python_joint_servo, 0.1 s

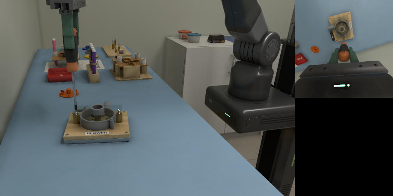R joints -21 46 44 0 90 36, 680 161 1052, 1 0 -100, 27 96 0, 31. Torso joints 409. Base. Camera 682 799 1172, -26 -89 -38, -96 27 3
arm.servo_j([-0.358, 0.799, 0.769, -0.007, 1.564, 0.636])
arm.gripper.move(0.031)
torso.move(0.409)
base.move(0.000, 0.000, 0.000)

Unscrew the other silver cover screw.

arm.servo_j([-0.362, 0.805, 0.759, -0.010, 1.574, 1.127])
arm.gripper.move(0.021)
